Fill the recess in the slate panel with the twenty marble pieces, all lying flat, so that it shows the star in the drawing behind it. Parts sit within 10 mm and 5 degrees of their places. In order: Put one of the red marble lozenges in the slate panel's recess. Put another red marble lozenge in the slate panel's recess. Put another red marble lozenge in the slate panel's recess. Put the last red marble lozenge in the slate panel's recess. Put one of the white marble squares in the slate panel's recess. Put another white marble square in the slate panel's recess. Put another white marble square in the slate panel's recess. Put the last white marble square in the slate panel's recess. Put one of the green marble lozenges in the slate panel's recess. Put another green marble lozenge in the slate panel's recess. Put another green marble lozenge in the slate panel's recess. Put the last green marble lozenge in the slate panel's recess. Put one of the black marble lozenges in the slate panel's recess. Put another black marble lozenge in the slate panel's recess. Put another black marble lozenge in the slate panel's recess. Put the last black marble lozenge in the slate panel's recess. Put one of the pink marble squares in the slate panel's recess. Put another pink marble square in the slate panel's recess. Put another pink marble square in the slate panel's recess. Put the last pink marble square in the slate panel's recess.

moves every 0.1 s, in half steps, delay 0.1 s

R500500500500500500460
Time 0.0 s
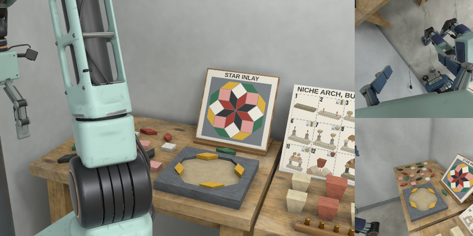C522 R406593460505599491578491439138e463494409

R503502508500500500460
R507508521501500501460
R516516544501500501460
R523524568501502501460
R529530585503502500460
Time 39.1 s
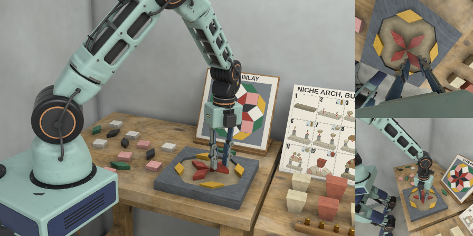C522 R537642523500600500592500539028e496511474

R500510500
R500510500
R499512499
R499512499
R500510500
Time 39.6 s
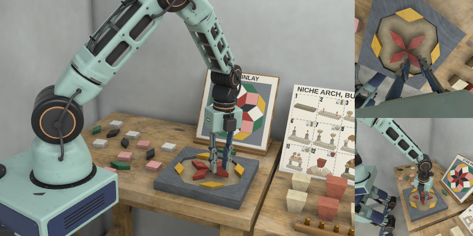C522 R537645523499600500592501540028e497512474

R500510500
R500510500
R500508500
hold
hold
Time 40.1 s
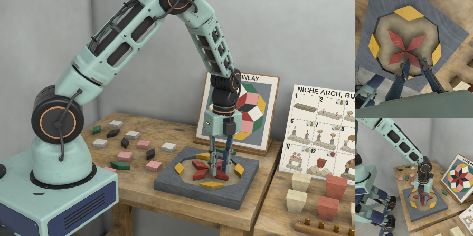C522 R537647523499600500592500539028e498513475

R500500500
hold
R500500500500500500510
R500500500500500500507
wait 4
R499488501
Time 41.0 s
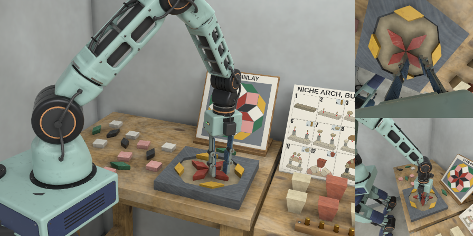C522 R537647523499600500592500539035e498513475

R494472506500502500500
R476460524500506500500
R457458547500510500520
R441470563500514500500
R432484573500516500500
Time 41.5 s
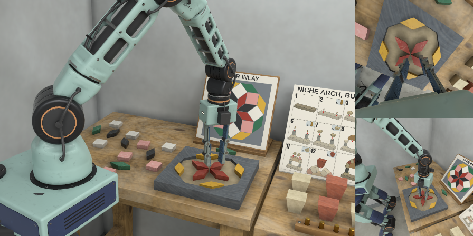C522 R530638530500600501594500534039e491508478

R427494577500518500500
R427498577500518500500
R427500577500518500500
R427500577500518500500
R426500579501520501500
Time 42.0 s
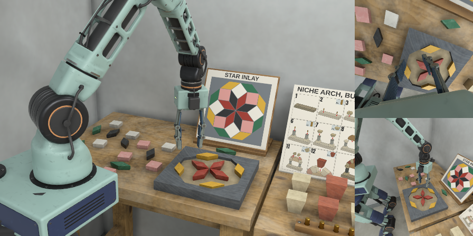C522 R510637551500600500598500518055e483508492

R427500577501520501500
R429500579501518501500
R426500579500518500500
R427500577500518500500
R429500576501518501500
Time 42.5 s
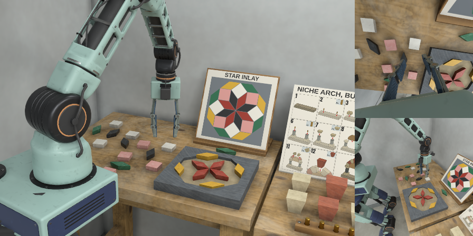C522 R490637573500600500600500499055e474513506

R426502579503518500500
R427508577501518499500
R429516576500518500500
R433524571501518501500
R443530561503518500500
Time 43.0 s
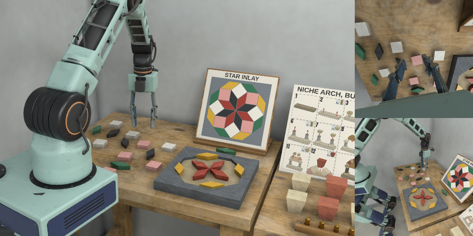C522 R470640594499600499598500482055e465523522

R454530550503516500500
R471524533501512501500
R485514519501510501500
R493506507
hold
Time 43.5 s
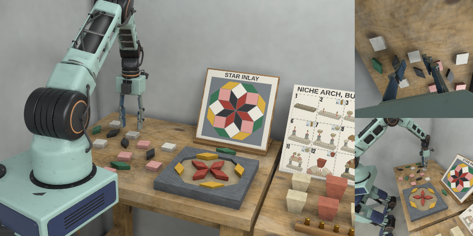C522 R461646604499600500595501469055e460529528

R500500500
hold
hold
R506504500
R510508498
R508514497
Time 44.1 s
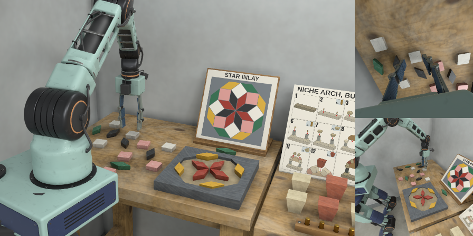C522 R461647604499600500595501469055e461530528

R504518499
R500520500e506512506
R500520500e506512506
R500516500e503508506
R500510500500500497482e501506504
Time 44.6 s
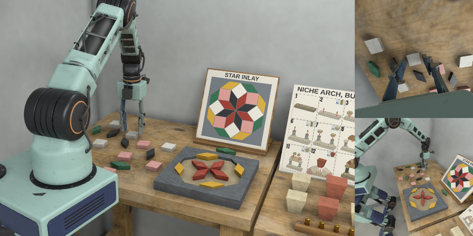C522 R462651603499600500595501469055e462532530

R500506500e499504501
R500504500500500500500e499502501
hold
hold
hold
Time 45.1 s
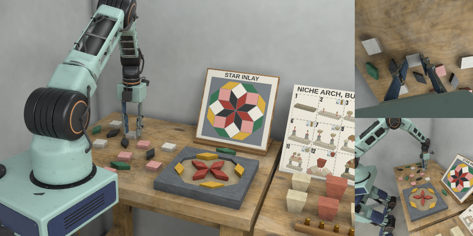C522 R462653603500600500595500469041e462533530

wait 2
R500490500
R501476499
R511456491500498500500
R525444480500492500500
R548444463500486500500
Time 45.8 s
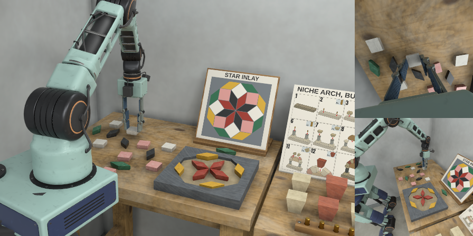C522 R465644601500600501596500472041e463527526

R567456448499482501500
R577476441499480501500
R581492437499480501500
R583498435499478499500
R584500437499478499500
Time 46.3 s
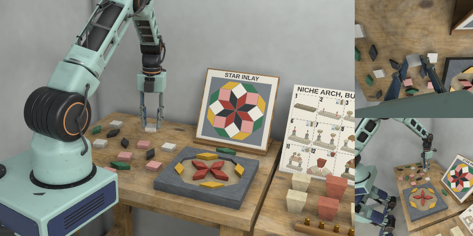C522 R486638585499600501600501491041e474518513

R584500437499480499500
R583500435500480500500
R584498434500478500500
R583500435497478500500
R584502437497480500500
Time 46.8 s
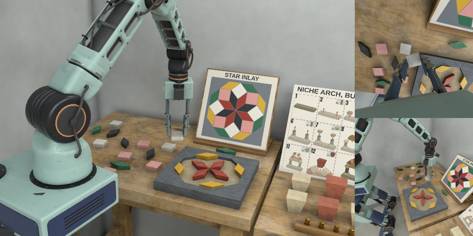C522 R509638568499600501599500512041e485515501

R584504437499480499500
R584506434499478499500e542506454
R580508438500478500500
R570510445500480500500
R555510458500482500500
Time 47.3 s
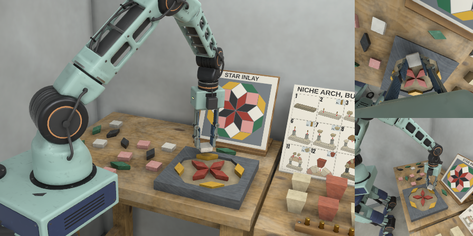C522 R531640551499600500595501531041e496517489

R539508471499484499500
R522506483499490499500
R510502493
R503500497
hold
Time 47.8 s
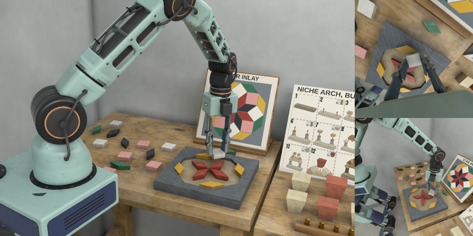C522 R537641546500600500592500539041e499518487

hold
R500500500
R500504500500498500500
R499508499
R499510499
R500512500
R501512501
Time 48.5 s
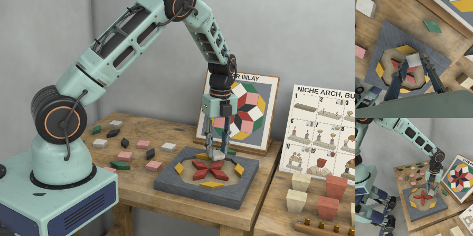C522 R537643546500600500592500540041e499519487

R500510500
R500510500
R500510500
R501510499
R501508499
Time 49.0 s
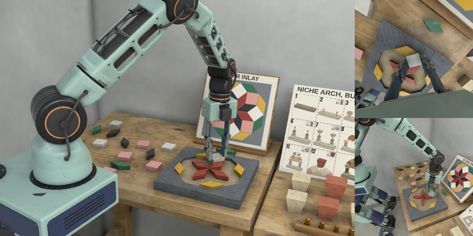C522 R537646546500600500592500540041e500521488

R500506500
hold
hold
hold
R500500500501500501510
R500500500501500501507
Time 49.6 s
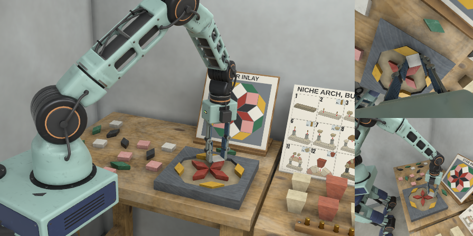C522 R537647546500600500592500540041e501521488

hold
hold
hold
hold
R499486501
R493472504
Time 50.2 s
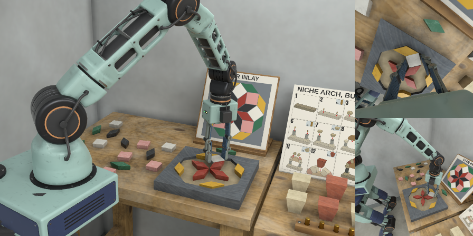C522 R537647546499600500592501540048e500521488

R475460520500504500500
R451456542500510500508
R433466560499514499500
R423484567499516499500
R419496572500516500500
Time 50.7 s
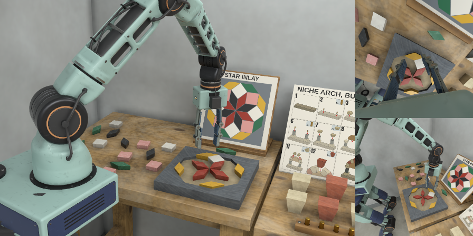C522 R525637556500600500595500532056e491516494

R419498572501518501500
R417500573501518501500
R419500572500516500500
R419500572500516500500
R417500573501518501500
